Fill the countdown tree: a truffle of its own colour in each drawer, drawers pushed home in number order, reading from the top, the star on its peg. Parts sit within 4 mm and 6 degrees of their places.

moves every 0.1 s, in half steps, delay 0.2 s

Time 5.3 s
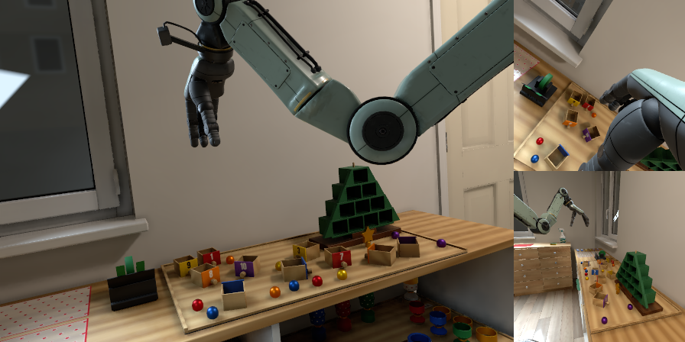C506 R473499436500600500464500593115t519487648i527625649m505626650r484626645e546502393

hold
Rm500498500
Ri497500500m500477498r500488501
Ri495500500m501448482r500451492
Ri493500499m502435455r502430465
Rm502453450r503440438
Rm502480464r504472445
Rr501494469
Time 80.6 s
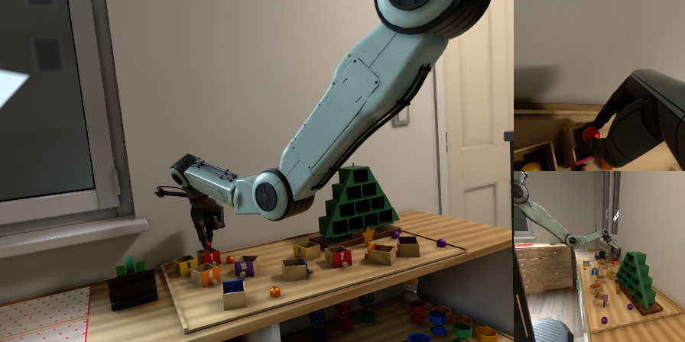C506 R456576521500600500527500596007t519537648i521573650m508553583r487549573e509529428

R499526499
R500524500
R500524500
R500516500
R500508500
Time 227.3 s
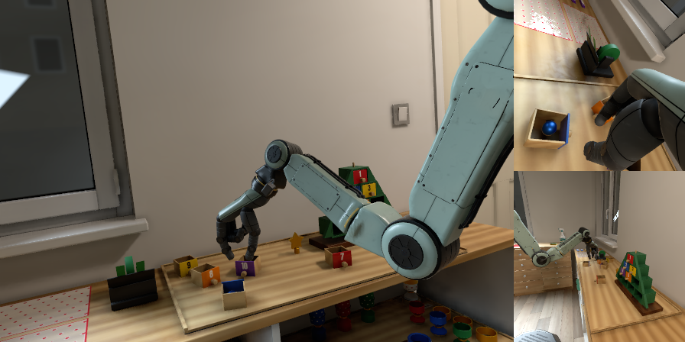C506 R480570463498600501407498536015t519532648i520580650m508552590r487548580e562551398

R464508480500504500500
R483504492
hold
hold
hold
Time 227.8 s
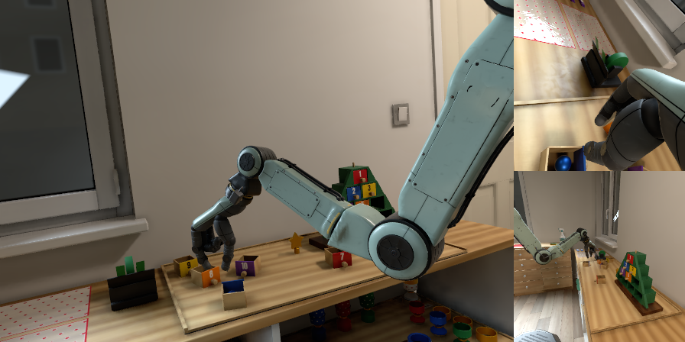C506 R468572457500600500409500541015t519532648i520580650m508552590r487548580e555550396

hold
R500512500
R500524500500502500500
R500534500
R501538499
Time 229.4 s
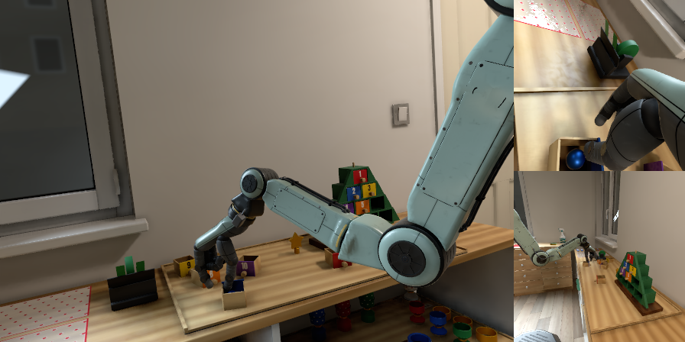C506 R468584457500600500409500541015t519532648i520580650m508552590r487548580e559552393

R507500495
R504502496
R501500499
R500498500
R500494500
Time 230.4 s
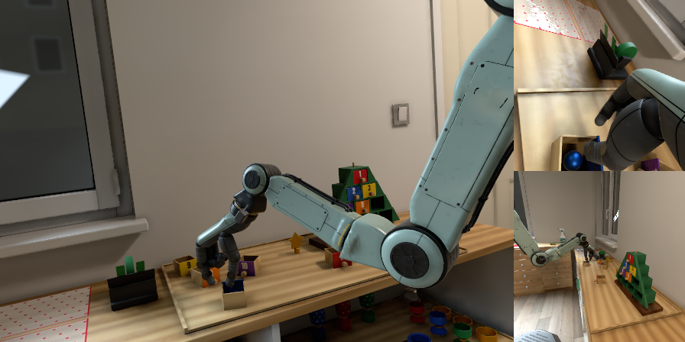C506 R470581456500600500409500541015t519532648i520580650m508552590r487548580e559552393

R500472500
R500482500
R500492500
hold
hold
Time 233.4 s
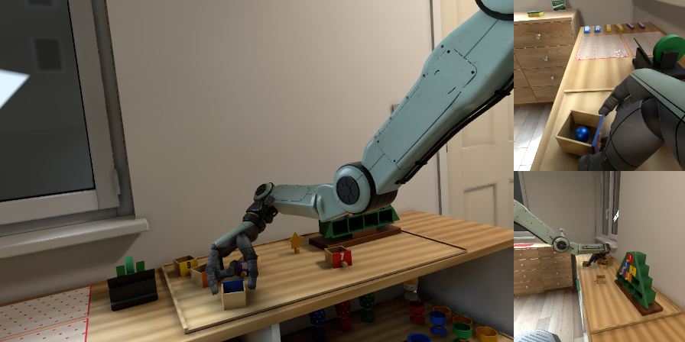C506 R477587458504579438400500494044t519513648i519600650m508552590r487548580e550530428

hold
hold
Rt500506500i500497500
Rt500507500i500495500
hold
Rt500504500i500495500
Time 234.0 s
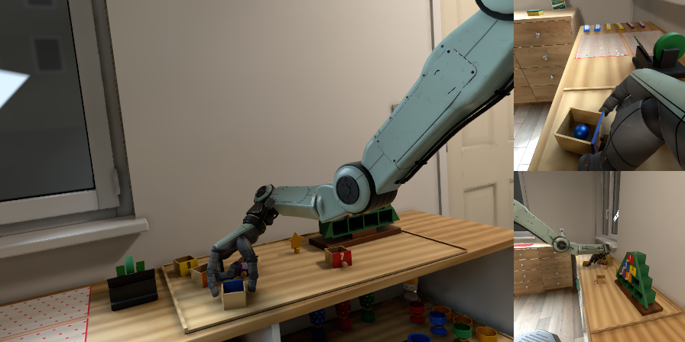C506 R477588458504579439400500494041t519515649i519599650m508552590r487548580e550530428

Rt500503500i500495500
Rt500503500i500495500
Rt501503500i500495500
Rt501500500i500499500
Rt501514498i502486498m500500498r500500498
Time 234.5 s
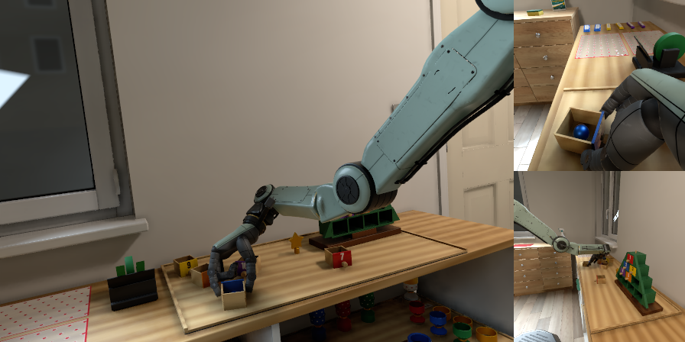C506 R477588458504579439400500494032t519521649i519592650m508552590r487548580e550530428

Rt502529493i504472493m500499496r500500496
Rt503539489i506462488
Rm500500496r500500496
R500494500t503539488i505461487m500500496r500500497
R500482500m500500496r500500497
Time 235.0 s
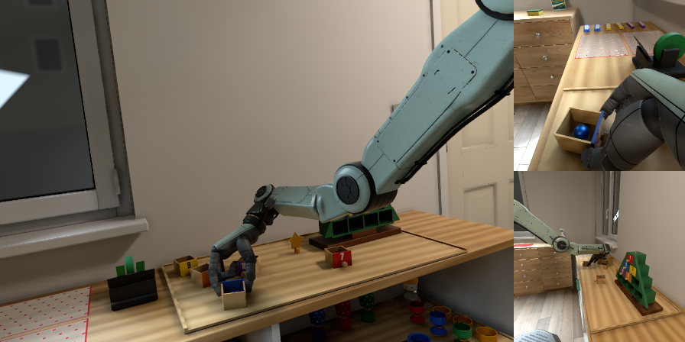C506 R477588458504579439400500494028t519523648i521589650m508551586r487548576e550530428

R503474503499504499500t504539488m500500496r500501497
R510472504499512499500
R526474510499522501500m500500496r500501497
R546478518499530501500
R559482521497534500500m500501497r500501497
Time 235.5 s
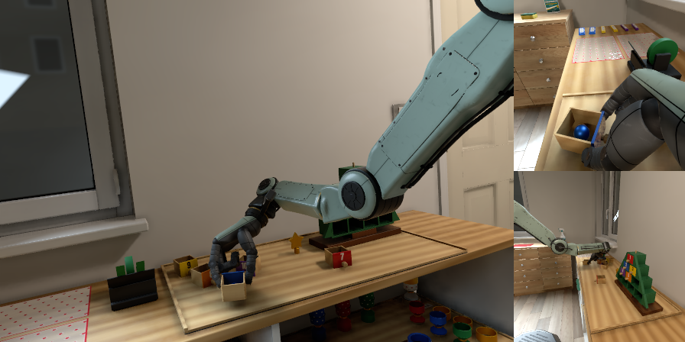C506 R478583459500579438400501500028t519523648i519589650m508552580r487549572e552532426

R573482526499540499500
R589482533500546500500
R601480538499550501500m500502499r500502499
R611480541499554501500
R615484543500556500500
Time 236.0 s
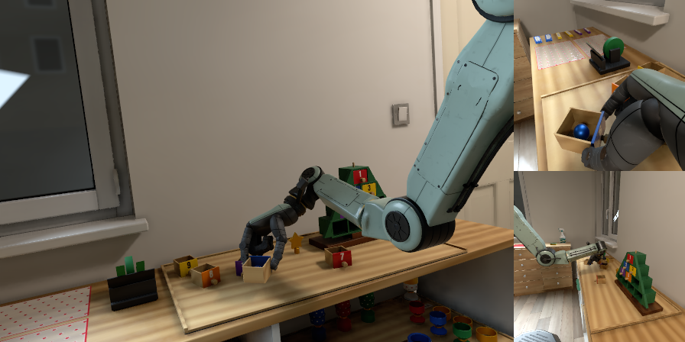C506 R497577467476579443408500538028t519523648i519589650m508553577r487550568e569546414

R614486541499556499500
R610486540499556499500
R605488539499558499500
R604490538500558500500
R599490536500556500500
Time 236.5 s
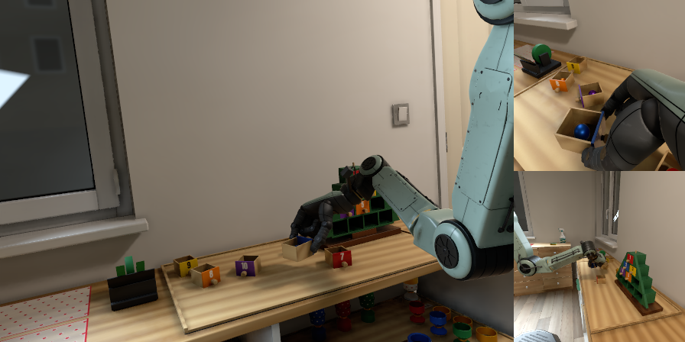C506 R527572479449578463441500581029t519523648i519589650m508554576r487552568e584555398

R597490536499556499500
R594492537499558499500
R591494537501558499500
R588494537501558499500
R587494538500558500500
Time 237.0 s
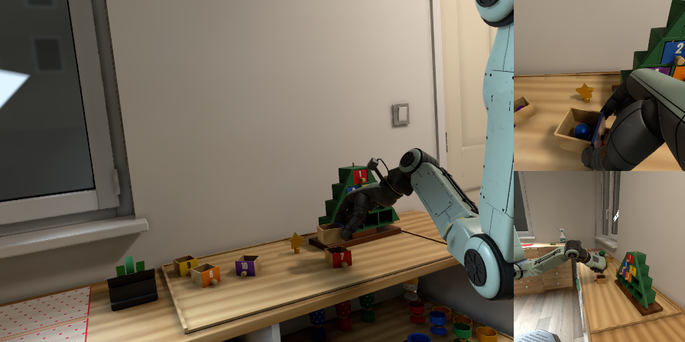C506 R553569490437578495492500600029t519523648i519589650m508554576r487552568e590559385

R587494538499558499500
R585494540500560497500
R583492543500560497500
R581492544501558499500
R582492547501558499500
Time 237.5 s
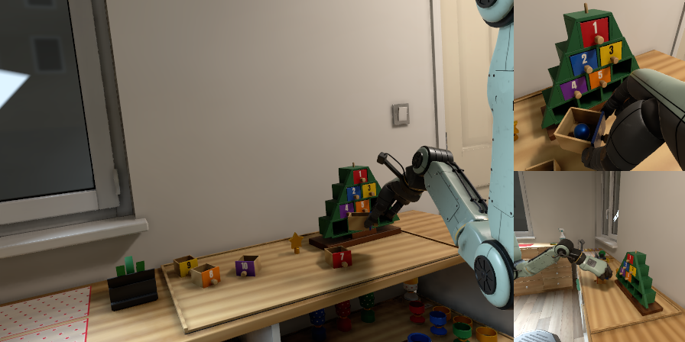C506 R578567502444578529546501589029t519523648i519589650m508554576r487552568e590560379

R577492549500558497500
R572492549500558497500
R556492545499550499500
R534494537499540499500
R514498529500526497500
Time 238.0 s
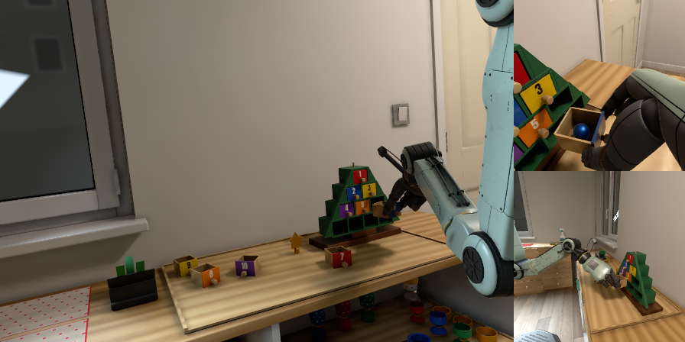C506 R600564516466577553585501553029t519523648i519589650m508554576r487552568e590558386

R498500526500512497500
R494500519
R496500510
hold
hold
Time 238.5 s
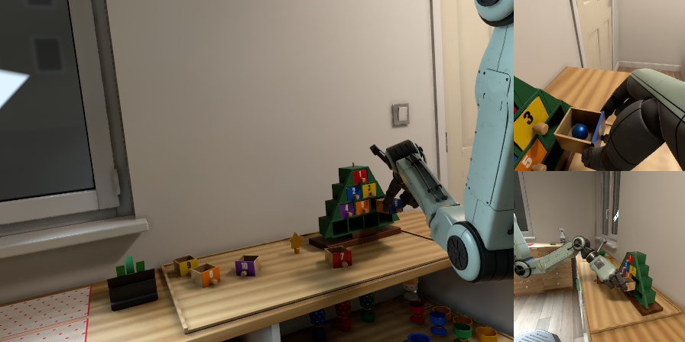C506 R602564523476578558592500538029t519523648i519589650m508554576r487552568e589556395

hold
R495500506501500501500
R489500515
R488500522501500501500
R488500525
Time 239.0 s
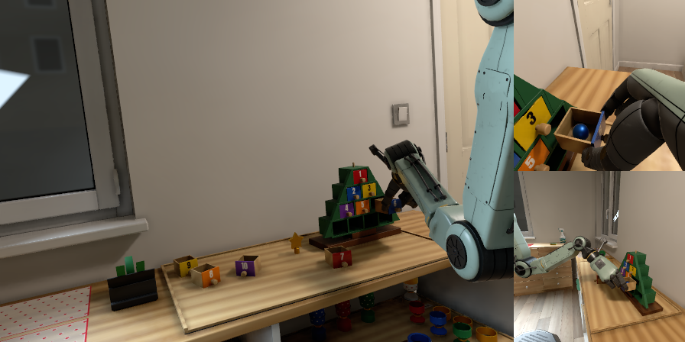C506 R602564524475578558592501538029t519523648i519589650m508554576r487552568e589556396

R487500526
R487500526501500499500
R490500526
R491500524t503539488
R491500522
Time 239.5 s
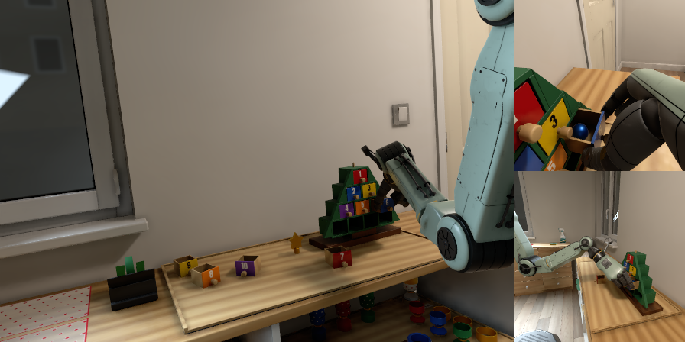C506 R598564531476577559592500538029t519523648i519589650m508554576r487552568e588554402

R491500516
R495498509
hold
R501500499
hold
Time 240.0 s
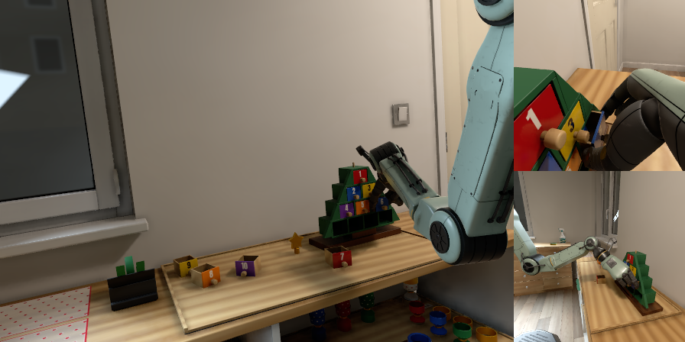C506 R596564535476577559592500538029t518523648i519589650m508554576r487552568e587552406

hold
hold
Rt501520496i503480496
Rt501500500i500499500
Rt500499500i500501500
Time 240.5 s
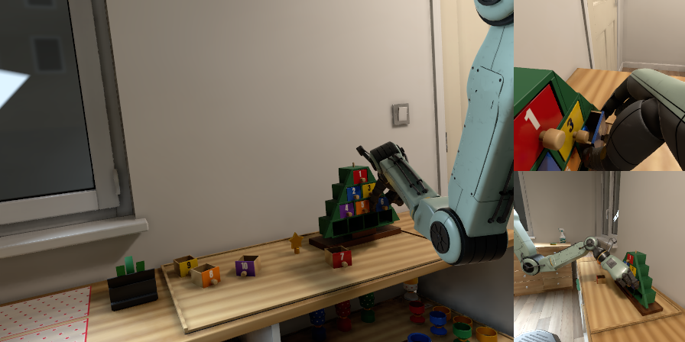C506 R597564535476577559592500538029t518523648i519589650m508554576r487552568e587552406

hold
Rt500500499i500501500
hold
Rt500496500i500504500m500500501r500500501
Rt500491501i500508500m500499506r500498505
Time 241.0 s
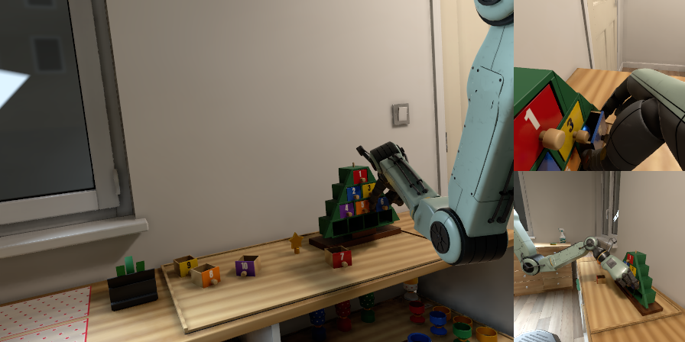C506 R597564535476577559592500538033t519521648i519592650m508554576r487552568e587552406

Rt501493501i501507500m500500507r500499506
Rt501497500i501503500m500500507r500499506
Rt501501500i501498500m500500506r500499506
Ri500498500m500499505r500498505
R501500496m500499505r500498504
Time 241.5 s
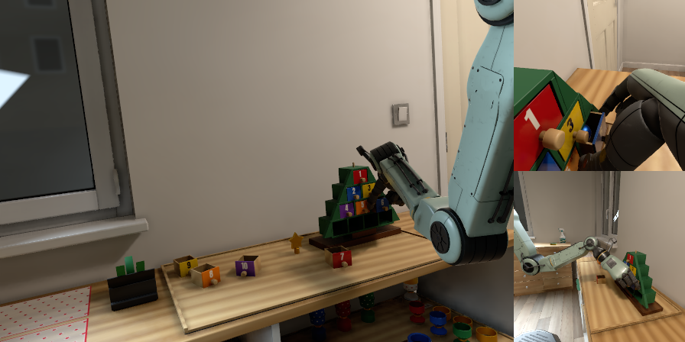C506 R597564535476577559592500538044t519514649i520599650m508554584r487551574e587552406

R504500487
R509498478
R510494471500498500500r500500501
R501494469500492500500
R490492469499480499500
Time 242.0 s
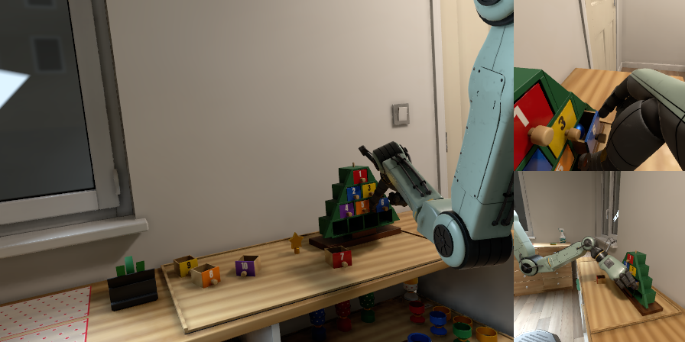C506 R598564532476577559592500538041t520515649i520597650m508553590r487548579e587553404

R480490477496476499500
R474494487496480499500
R474496498499486499500
R482500511
R490500520
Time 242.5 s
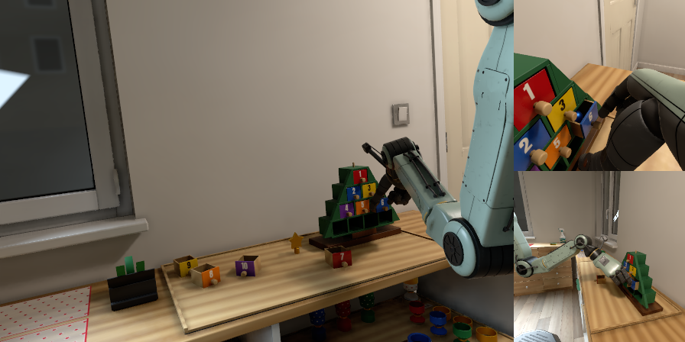C506 R593562526467579552585500553041t520515649i520597650m508553590r487548580e588555398

R491500522
R491498522
R492500520
R495498514
hold
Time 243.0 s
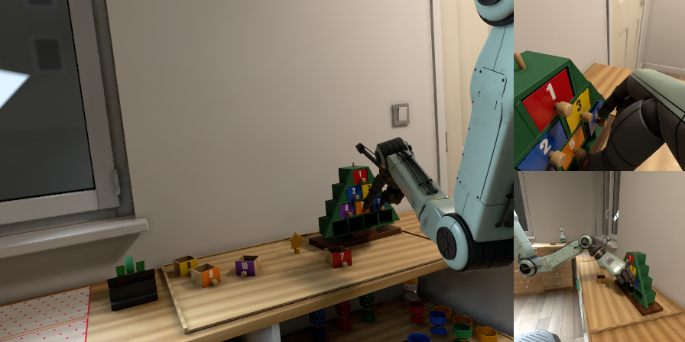C506 R590562531467579552584500554041t520515649i519597650m508553590r487548580e588554402

R499500501
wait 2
R504500490t500503500i501496500
R506500476499498499500t500507500i501493500
R495500463490492493500t500510500i500490500
R478496456482486487500t500511500i500489500
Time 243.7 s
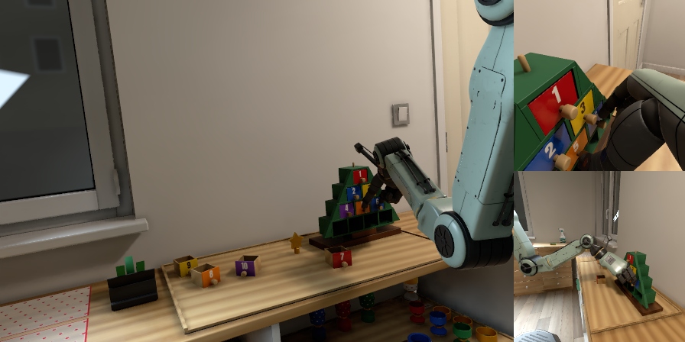C506 R590562531467579552584500554040t520515649i519596650m508553590r487548580e587553403

R454496447476478478500t500510500i500490500
R432500441472472474500t500508500i500496500
R417504443470468473500t500503500i500497500
R408508446470466470500t500499500i500499500
R403514455473466470500t500504499i501493499m500500499r500500499
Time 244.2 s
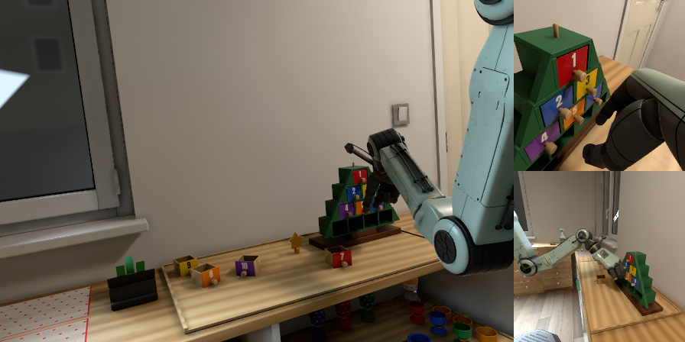C506 R581562517473590533574498567018t519530649i520582650m508553590r487548580e585554400

R399522465475466471500t500501500i500499500m499500500r500500499
R408526476479470476500t500505499i500497499
R426528487485476481500t500499500i500503500r500500501
R452526494490484488500r500500501
R474522498493492493500t500499501
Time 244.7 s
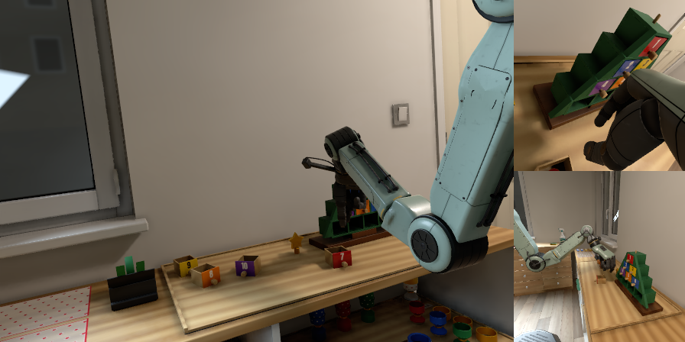C506 R557567505493600505550499586014t519532648i520578650m508553589r487548579e575552403

R490512499497496497500i499501501
R497502500
hold
hold
R497500500501494501500
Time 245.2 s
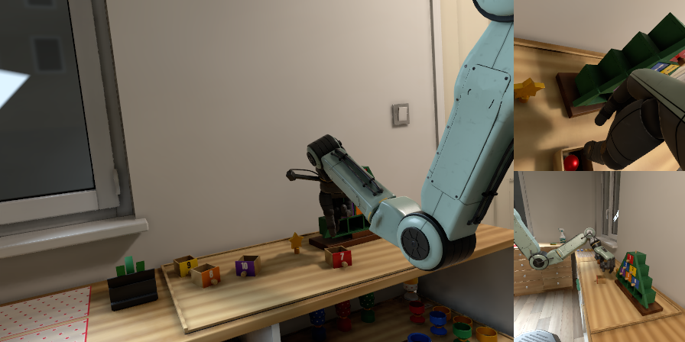C506 R550572504500600499543500590015t519532649i520581650m507553589r487548580e572552404

R496502502501488501500
R494508500500484500500
R496518499500482500500
R497530500500488500500
R500536500
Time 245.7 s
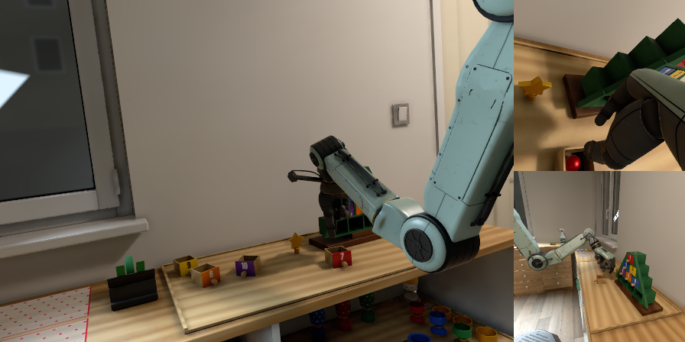C506 R549573504500600500534500594015t519532649i520581650m507553589r487548580e572552403

R499530499
R499522499
R500518500
R500516500
R500508500501500501500
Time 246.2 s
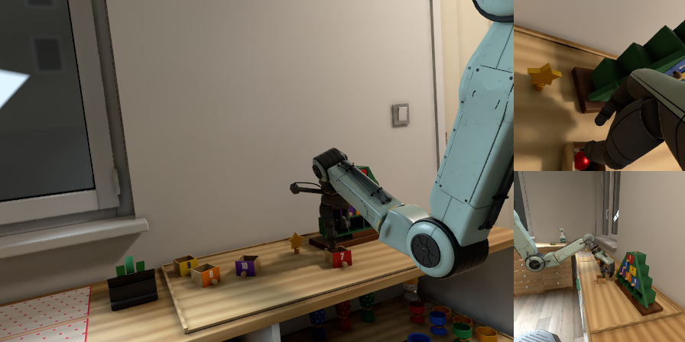C506 R548581504500600500531500595015t519532649i520581650m507553589r487548580e574553400

R500502500
hold
hold
hold
R501498499
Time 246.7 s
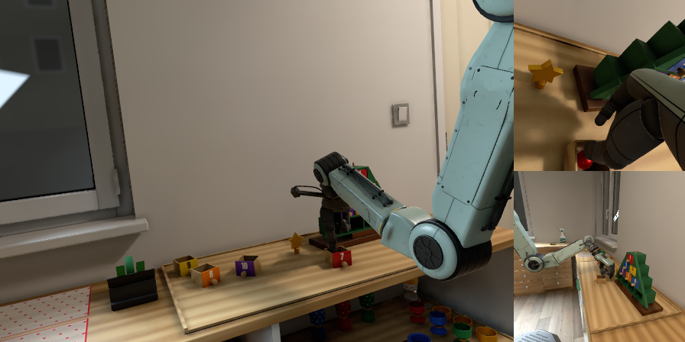C506 R548582504500600500531500595015t519532649i520581650m507553589r487548580e575554399

R503498494
R504500493
R503500494
R503500494
hold
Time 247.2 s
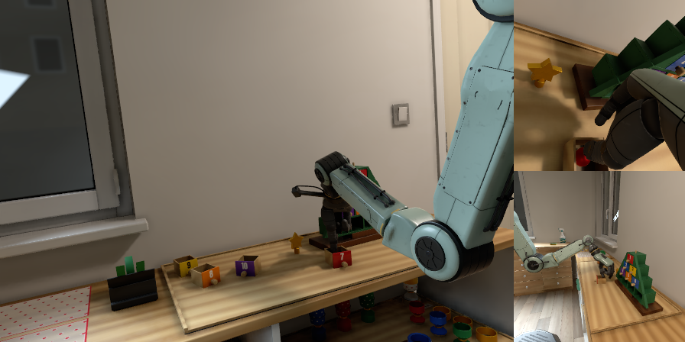C506 R549582503500600500531500595015t519532649i520581650m507553589r487548580e575554398

R503500497
hold
R500496500
R499488501499500499500i501499500
R499476501
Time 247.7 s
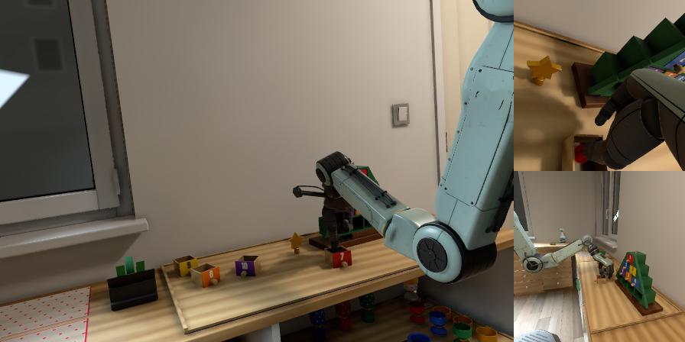C506 R550582502500600500531500595015t519532649i520581650m507553589r487548580e575555397

R500468500
R500464500i499500500
R500466500
R500474500
R500484500
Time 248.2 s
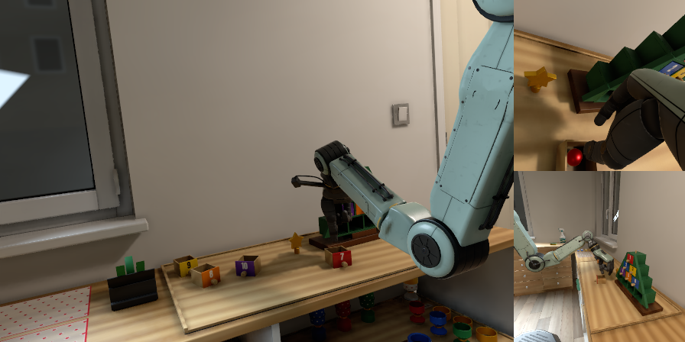C506 R549575503500600500531500595015t519532649i521581651m507553589r487548580e574554400

R500492500
hold
hold
R497498503500494500500
R496500507500488500500
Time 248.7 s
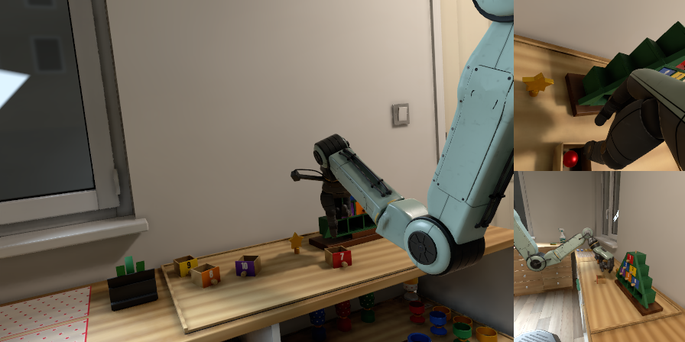C506 R549572503500600500531500595015t519532649i520581651m507553589r487548580e574553401

R498514509500486500500
R498526509500486500500
R499534504
R500536500501498501500
R500530500
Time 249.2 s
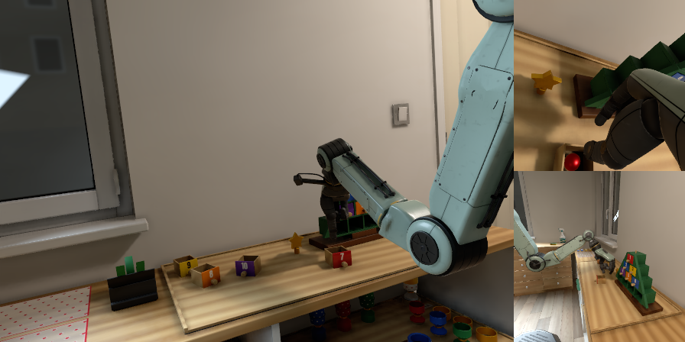C506 R549575505500600500520500598015t519532649i520581651m507553589r487548580e575553401

R500522500
R500516500
R500514500
R500510500
hold
